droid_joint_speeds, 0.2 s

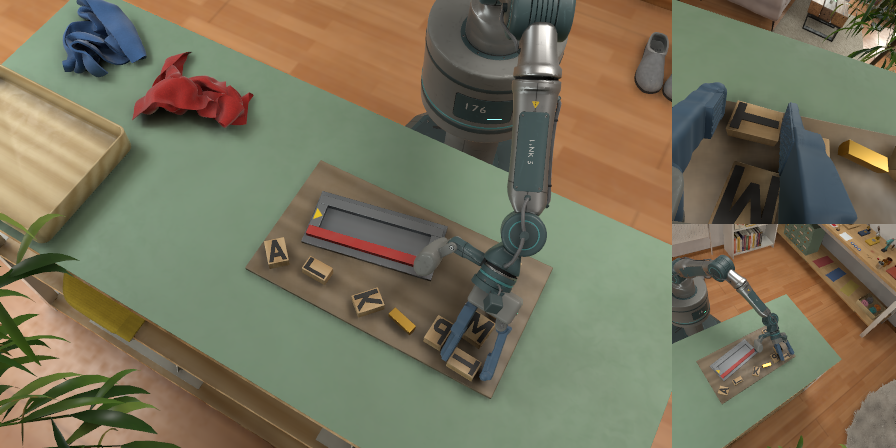R joints -6 50 75 -83 25 -81, 880 -12 40, 75 -33 -58, -39 -92 2, 59. Torso joints 39. Base. Camera 1297 -86 1221, -47 -13 -87, -20 98 -4

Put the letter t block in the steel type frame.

[0.00, 0.00, 0.00, 0.00, 0.00, 0.00, 0.56, 0.000, 0.000, 0.000, 0.00]
